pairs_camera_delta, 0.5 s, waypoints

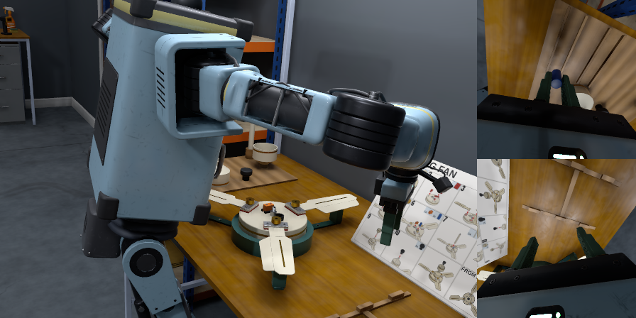R 318 151 1018, -6 94 34, -49 27 -83, 74. L -204 -28 1708, -6 94 33, 79 -16 60, 19. Base. Camera 668, 6 -94 -34

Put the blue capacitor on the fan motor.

R: position x=+0 y=+0 z=+0 | L: position x=+84 y=-38 z=-43 rotation rx=+0.0 ry=+1.1 rz=+0.5 grip=-5 | base forward=+0 left=+0 turn_left=+0.0
